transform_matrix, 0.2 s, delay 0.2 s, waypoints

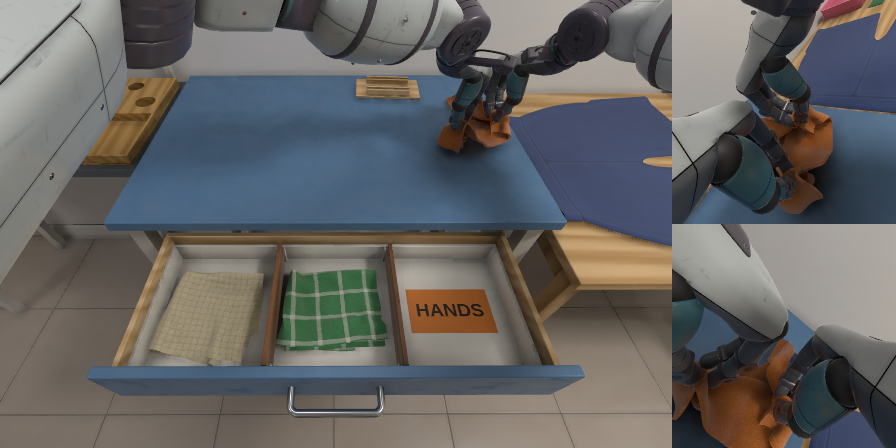R 913 -370 184, 2 -1 -100, 98 18 2, 0, tips 22 48 152, 30 69 153, 6 68 153. L 870 -271 189, 0 -1 -100, -79 61 -1, 0, tips 22 -48 152, 29 -70 154, 6 -67 152. Base. Head 0 50. Camera 229 0 598, 64 0 -77, 0 -100 0
right matrix: -0.184 0.983 0.019 0.913 0.983 0.184 -0.006 -0.370 -0.009 0.017 -1.000 0.184; gripper: 0.000; thumb: 0.022 0.048 0.152; index: 0.030 0.069 0.153; middle: 0.006 0.068 0.153
left matrix: -0.611 -0.792 0.005 0.870 -0.792 0.611 -0.006 -0.271 0.002 -0.008 -1.000 0.189; gripper: 0.000; thumb: 0.022 -0.048 0.152; index: 0.029 -0.070 0.154; middle: 0.006 -0.067 0.152
base: 0.000 0.000 0.000
head: -0.001 0.874

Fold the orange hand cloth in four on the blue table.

right matrix: -0.185 0.983 0.018 0.913 0.983 0.185 -0.003 -0.371 -0.006 0.017 -1.000 0.182; thumb: 0.023 0.061 0.147; index: 0.029 0.060 0.150; middle: 0.006 0.065 0.151
left matrix: -0.613 -0.790 -0.003 0.872 -0.790 0.613 -0.003 -0.271 0.004 0.001 -1.000 0.189; thumb: 0.023 -0.060 0.148; index: 0.030 -0.061 0.151; middle: 0.007 -0.066 0.152
head: -0.001 0.873
